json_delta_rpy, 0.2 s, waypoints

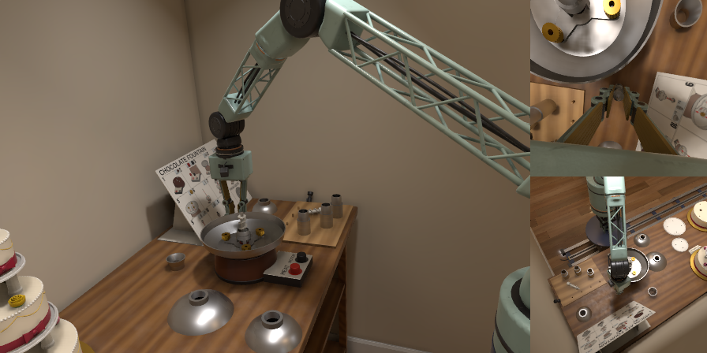R 864 -394 76, 0 0 -100, 100 2 0, 22. Camera 286 708 665, 37 -87 -33, -93 -36 -7

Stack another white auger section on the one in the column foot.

{"arm": {"position": {"x": 0.0, "y": 0.0, "z": 19.0}, "rotation": {"roll": 0.0, "pitch": -0.1, "yaw": 0.0}, "grip": 0.06}}
